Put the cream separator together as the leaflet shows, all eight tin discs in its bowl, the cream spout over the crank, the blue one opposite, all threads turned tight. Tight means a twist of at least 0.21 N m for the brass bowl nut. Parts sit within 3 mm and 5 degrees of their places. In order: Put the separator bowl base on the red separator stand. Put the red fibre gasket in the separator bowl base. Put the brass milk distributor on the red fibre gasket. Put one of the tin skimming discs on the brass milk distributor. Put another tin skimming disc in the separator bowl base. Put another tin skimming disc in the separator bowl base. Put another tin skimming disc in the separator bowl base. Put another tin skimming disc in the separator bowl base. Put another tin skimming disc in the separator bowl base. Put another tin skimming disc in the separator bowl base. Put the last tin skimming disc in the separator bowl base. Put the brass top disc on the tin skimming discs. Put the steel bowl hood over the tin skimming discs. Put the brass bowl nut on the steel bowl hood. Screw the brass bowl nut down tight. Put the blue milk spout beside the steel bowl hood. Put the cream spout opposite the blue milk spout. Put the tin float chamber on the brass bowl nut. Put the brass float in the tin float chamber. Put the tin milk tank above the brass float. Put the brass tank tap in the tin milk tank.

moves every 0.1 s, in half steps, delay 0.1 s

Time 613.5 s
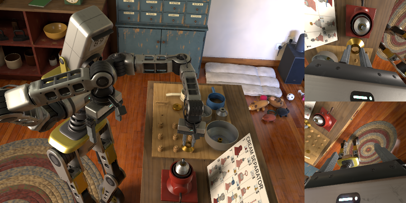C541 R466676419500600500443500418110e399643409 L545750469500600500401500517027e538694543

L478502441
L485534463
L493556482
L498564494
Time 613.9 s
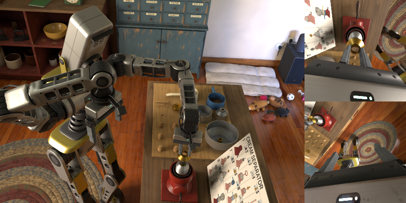C541 R466676419500600500443500418110e399644409 L541752458500600500401500517027e536694530

L500552500
L501534502
L501518502
hold
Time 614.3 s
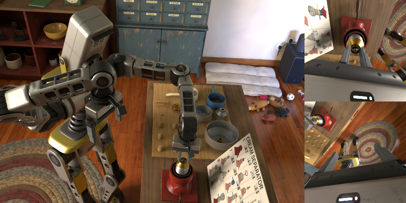C541 R466676419500600500443500418110e399644409 L540762457500600500401500517027e536699529

hold
L500498500
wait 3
L500502500
L500508500
L500514500
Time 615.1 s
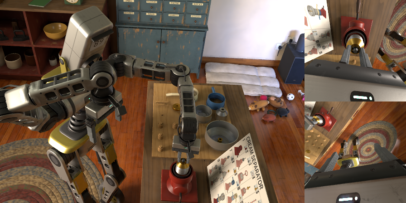C541 R466676419500600500443500418110e399644409 L541763457500600500401500517027e536700529

L500516500
L500512500
hold
hold
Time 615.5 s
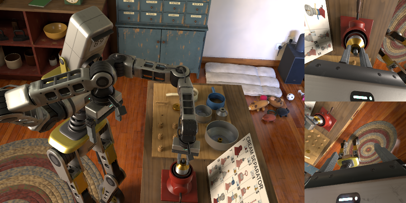C541 R466676419500600500443500418110e399644409 L541766457500600500401500517027e536701529

hold
hold
L500500500500500500517
hold
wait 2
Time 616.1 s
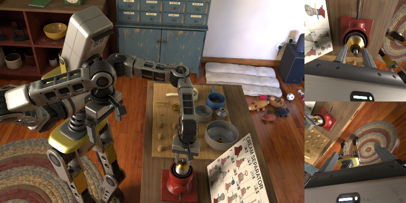C541 R466676419500600500443500418110e399644409 L541766457500600500401500517044e536701529

L500494500
L500482500
L502466506500498500500
L510454518500494500500
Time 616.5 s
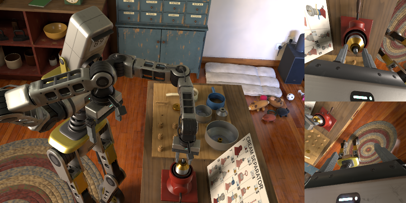C541 R466676419500600500443500418110e399644409 L541763457500600500401500517044e536701529

L523456538497488500500
L539470564494480502500
L550486583493472501540
L556500594493468501500
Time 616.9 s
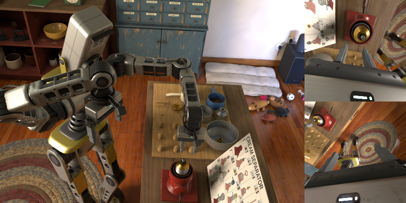C541 R466676419500600500443500418110e399644409 L547755468500600497400500505044e538697538

L557510595492466499500
L557514595492464499500
L557516595492464499500e483502594
L558518597490464498500
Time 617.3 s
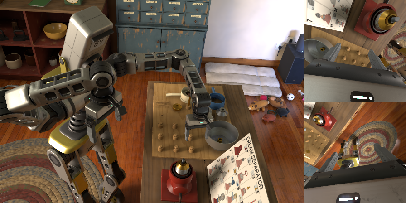C541 R466676419500600500443500418110e399644409 L559757488502600491402500480084e537699560

L557518595492464496500
L557520595492462496500
L559518594492462496500
L559520594492462496500
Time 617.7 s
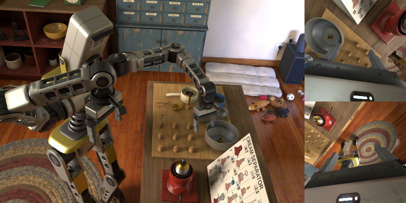C541 R466676419500600500443500418110e399644409 L571761509508599485411500454084e532700577

L557520593492464494500
L559520594494464492500
L560520596494462492500
L558520597494462492500
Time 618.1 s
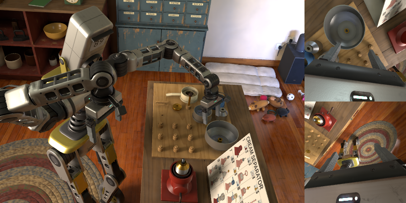C541 R466676419500600500443500418110e399644409 L584766529516597483427500431084e526702589

L558520597494464492500
L558522597495464494500
L558524597496466493500
L558526597496468493500
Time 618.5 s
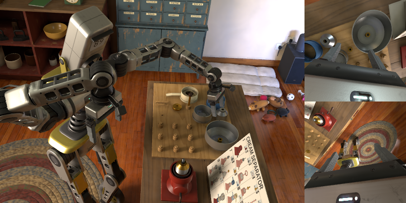C541 R466676419500600500443500418110e399644409 L596770550525595484449499414084e522704594

L557530595496468493500e505502496
L556536591498470491500
L546544576498476491500
L531556554499484496500
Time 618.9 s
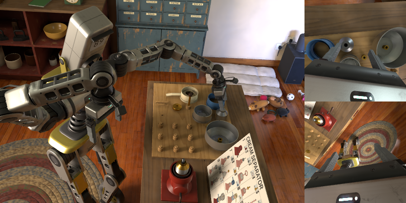C541 R466676419500600500443500418110e399644409 L608777569534593489469500405084e522705594

L518554529500490497500
L508542509
L501524502
L500510500
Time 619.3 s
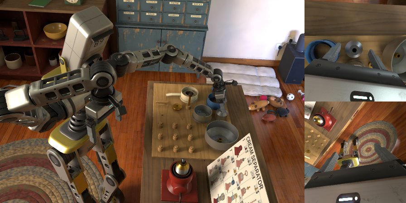C541 R467676419500600500443500418110e399644409 L612787575536593490475500403084e525710589

hold
hold
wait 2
L500510500
L499522498
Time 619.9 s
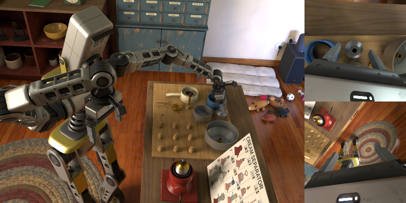C541 R466676419500600500443500418110e399644409 L612788575536593491475500403084e525710589

L499538498
L500550500
L500552500
L500546500
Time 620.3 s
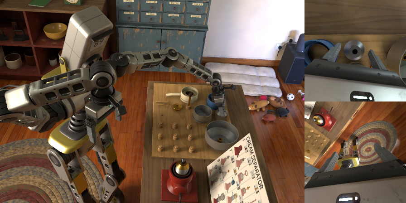C541 R466676419500600500443500418110e399644409 L612795575536593490475500403084e527714586

L500532500
L500518500
hold
L500502500
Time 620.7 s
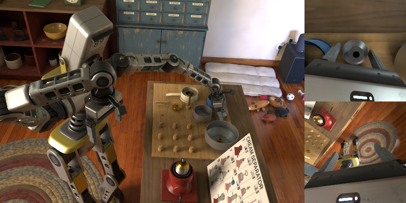C541 R467676419500600500443500418110e399644409 L612803575536593490475500403084e528719582

L500500500500500500480
hold
L500500500
hold
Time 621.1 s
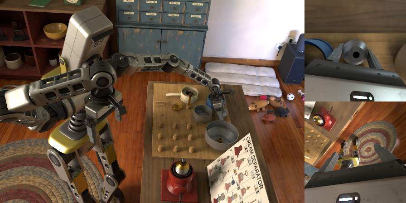C541 R466676419500600500443500418110e399644409 L612803575536593490475500403068e528719582

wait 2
L500488500
L499472498
L496448495
L491430486
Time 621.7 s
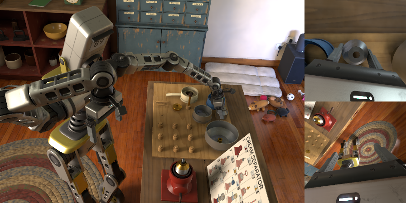C541 R467676419500600500443500418110e399644409 L612799575536593491475500403069e527717584

L483416470500502500500
L472414450500504500500
L461424434500504500500
L454440421498504501500
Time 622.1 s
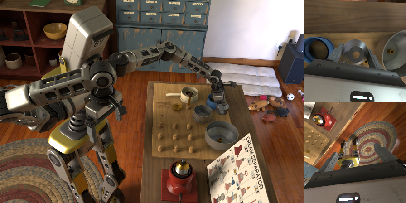C541 R467676419500600500443500418110e399644409 L607782567536593490473500404069e523707592

L449452412498506501500
L447460407500506500500
L446466405500506500500
L446470405498506501500e509490492
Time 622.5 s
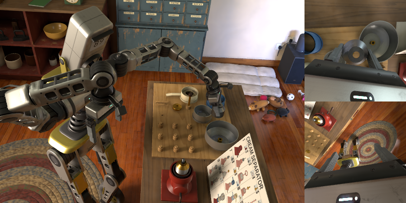C541 R467676419500600500443500418110e399644409 L596772548536593489470501405069e520704597

L446472405498506501500e515490483
L444472406500508500500e518494478
L443474405500508500500e521494475
L443474405498506501500
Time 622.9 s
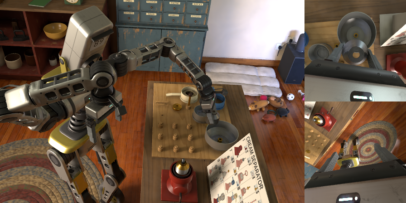C541 R467676419500600500443500418110e399644409 L584766528535593487465500406069e523702594

L446474405498506501500
L446472405500506500500
L444472406500508500500
L444472406500508500500
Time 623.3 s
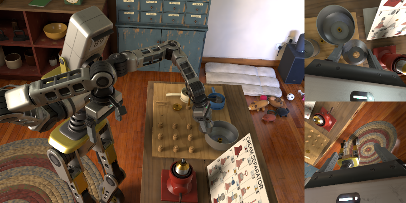C541 R467676419500600500443500418110e399644409 L572760508535593485461500408069e528701585

L445472408500506500500e530484429
L444472406500506500500e527480429
L444472406498506501500
L444472406498506501500
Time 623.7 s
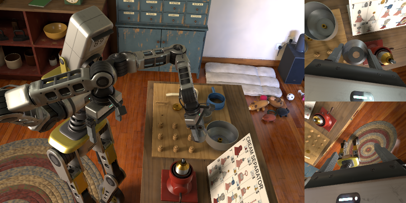C541 R467676419500600500443500418110e399644409 L560755488534593484456500410069e535698571

L447470407500506500500
L445474408500506500500
L448480411500506500500
L451490418500506500500e499490416
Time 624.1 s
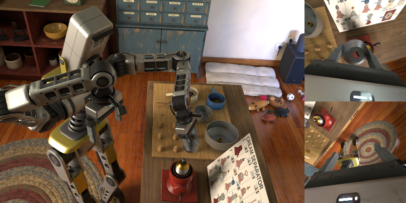C541 R467676419500600500443500418110e399644409 L549749468533593482453500412069e538696552

L463510439e496496439
L478532464
L492550484
L497558497
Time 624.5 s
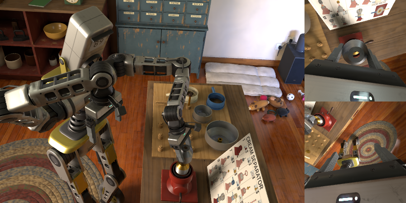C541 R466676419500600500443500418110e399644409 L542753457533593482451500413069e537696538

L500550500
L500534500500502500500
L500516500
hold
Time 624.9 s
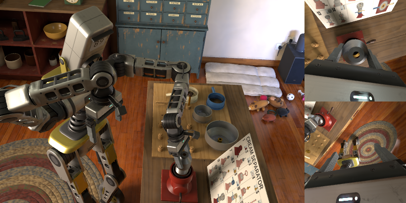C541 R467676419500600500443500418110e399644409 L542762456532593481450500413069e537701537

hold
L498500501
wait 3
L500504500
L499508498
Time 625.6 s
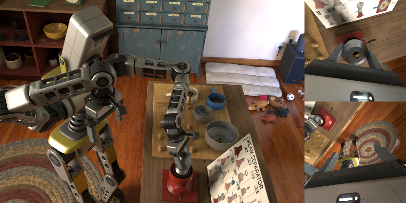C541 R467676419500600500443500418110e399644409 L542763457532593481450500413069e538701537

L499516498
L500522500
L500532500
L500538500
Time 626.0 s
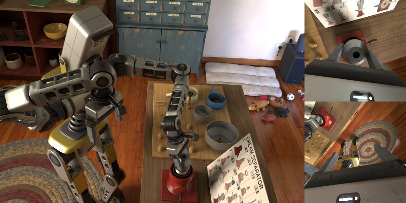C541 R466676419500600500443500418110e399644409 L542766456532593481450500413069e537703537

L500534500
L500522500
hold
hold
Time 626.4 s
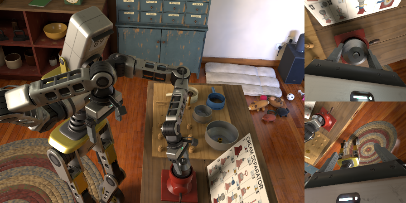C541 R467676419500600500443500418110e399644409 L542773456532593481450500413069e537707536

hold
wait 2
L500500500500500500515
hold
hold
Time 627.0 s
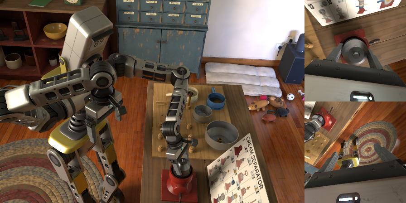C541 R466676419500600500443500418110e399644409 L542773456532593481450500413084e537707536

hold
L500494500
L500484500
L500464500
L500442500
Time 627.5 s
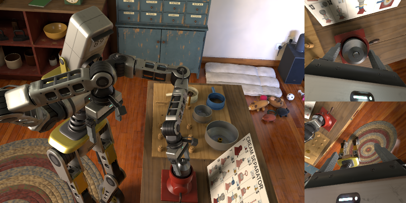C541 R466676419500600500443500418110e399644409 L542772456532593481450500413084e537706536

Re502500499 L501428504e502458509
L502426512
L505440532501502502500
L508462558504504505500
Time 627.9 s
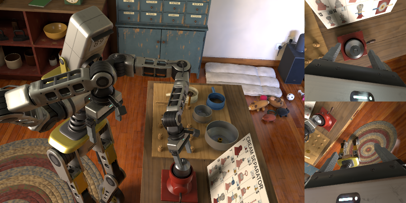C541 R466676419500600500443500418110e399644409 L542758457533593481450500413084e538699538

L516484583504506507460
L522502596505508509500
L528514601505510509500
L531524601508510509500
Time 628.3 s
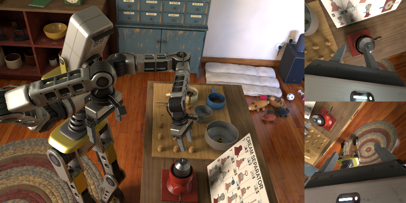C541 R466676419500600500443500418110e399644409 L545753473528594482447500415043e538697555

L534530601508510509500
L535532600508510509500e473508584
L538534598508510509500e470506574
L542536595508510509500e471508562
